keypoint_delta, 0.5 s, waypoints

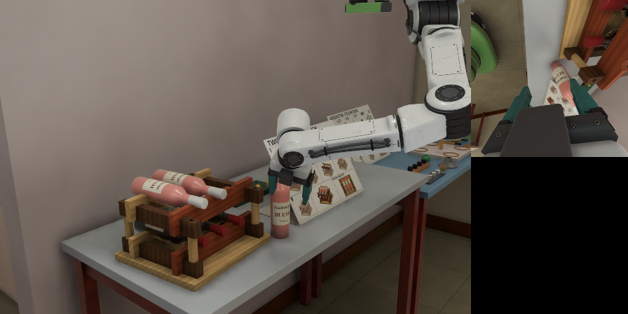R 130 440 1183, 1 88 48, -90 -19 38, 79. Base. Camera 619, -1 27 96, 100 3 0

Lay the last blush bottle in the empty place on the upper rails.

R520559519481441606463468510 B500500500
